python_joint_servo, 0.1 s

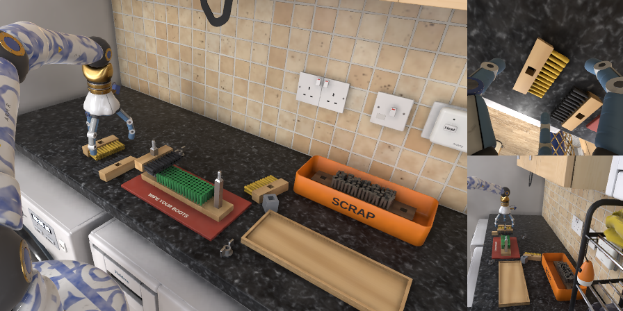R joints -61 61 -42 57 43 71 116, 512 437 54, 1 9 -100, -4 -100 -9, 126, tips 0 -71 147, 61 35 146, -61 36 147. Torso joints 572. Base. Camera 25 -342 526, 71 48 -51, 59 -81 6
arm.servo_j([-1.069, 1.067, -0.741, 0.992, 0.743, 1.240, 2.025])
arm.gripper.move(0.126)
arm.move_thumb(0.000, -0.071, 0.147)
arm.move_index(0.061, 0.035, 0.146)
arm.move_middle(-0.061, 0.036, 0.147)
torso.move(0.572)
base.move(0.000, 0.000, 0.000)

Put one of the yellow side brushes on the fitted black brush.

arm.servo_j([-1.068, 1.069, -0.736, 1.000, 0.747, 1.226, 2.019])
arm.move_index(0.061, 0.036, 0.146)
